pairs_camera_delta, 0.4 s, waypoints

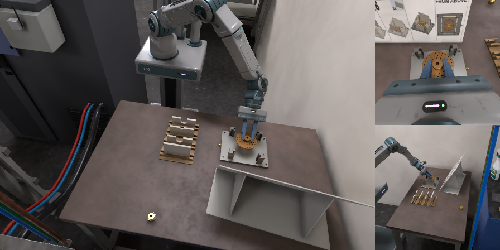R 247 51 919, -17 99 1, -98 -17 7, 26. Base. Camera 1624, 5 -65 -76

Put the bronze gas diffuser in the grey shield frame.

position x=+2 y=+3 z=+4 rotation rx=-0.5 ry=+0.0 rz=-0.1 grip=-10 | base forward=+0 left=+0 turn_left=+0.0
